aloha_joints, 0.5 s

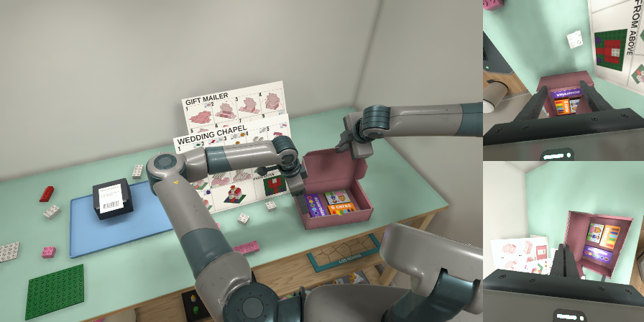R joints 123 16 -114 102 86 -58 -18, 680 16 247, 52 16 -84, -80 -25 -54, 2. L joints 91 42 -93 112 91 -69 -4, 586 124 81, 9 -30 -95, 96 29 0, 84. Torso joints 602. Base. Camera -167 222 987, 71 10 -70, 13 -99 -1
[1.594, 0.741, -1.627, 1.948, 1.590, -1.204, -0.071, 0.66, 2.142, 0.286, -1.982, 1.786, 1.506, -1.014, -0.316, 0.02, 0.602, 0.000, 0.000, 0.000]

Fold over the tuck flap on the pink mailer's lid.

[1.587, 0.734, -1.637, 1.945, 1.578, -1.205, -0.065, 0.66, 2.011, 0.348, -2.074, 2.204, 0.475, -1.231, 0.409, 0.00, 0.601, 0.000, 0.000, 0.000]
